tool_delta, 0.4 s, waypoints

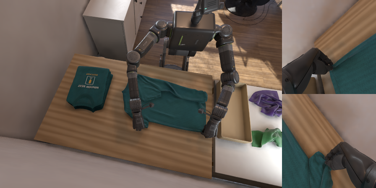R -12 1040 206, 0 100 0, 17 0 -98, 0, tips 15 40 124, 21 52 126, 3 48 126, -13 47 121, -28 48 110. L 424 1042 160, 1 100 0, 26 0 97, 0, tips 15 -41 125, 21 -53 127, 2 -50 127, -12 -47 122, -28 -49 110. Base. Camera 1070, -1 92 40, 100 1 0

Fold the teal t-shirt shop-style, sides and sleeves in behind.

R503504509500500500501t504535481i497479490m502488494r500500500l500500500 L500498504t506460479i498523489m504514492r500500500l500500500 B500500500
